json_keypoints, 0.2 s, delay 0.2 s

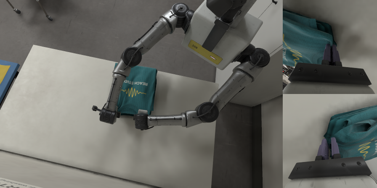R 660 -229 76, -31 -17 -94, -82 -45 35, 12. L 575 -78 77, -31 -17 -94, 82 46 -35, 3. Base. Camera 787 30 1138, -29 -18 -94, -60 80 3
{"right": {"points": [696.7, -209.2, 189.0, 673.2, -222.0, 70.9, 646.9, -236.4, 82.0]}, "left": {"points": [612.2, -57.9, 189.4, 584.9, -72.7, 72.9, 565.9, -83.4, 81.0]}, "base": [0.0, 0.0, 0.000]}

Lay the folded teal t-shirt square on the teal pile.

{"right": {"points": [697.5, -208.6, 189.7, 682.0, -216.6, 69.1, 647.2, -235.8, 82.1]}, "left": {"points": [612.7, -57.4, 189.9, 598.3, -65.1, 69.0, 561.9, -85.5, 82.6]}, "base": [0.0, 0.2, 0.000]}
